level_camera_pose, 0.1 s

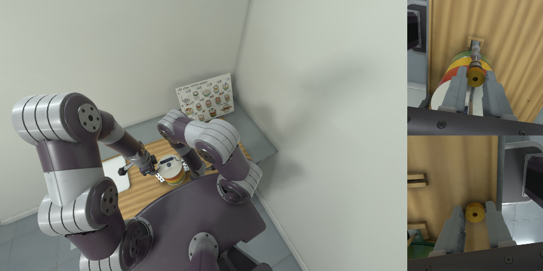R -27 852 219, 0 100 0, 53 0 -85, 31. L -255 682 224, 0 100 0, -42 0 91, 25. Base. Camera 886, 0 85 53, 100 0 0
R493713305500600500553500415031 L436671306500600500458500591025 B500500500

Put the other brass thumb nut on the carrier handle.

L436671306500600500458500591019
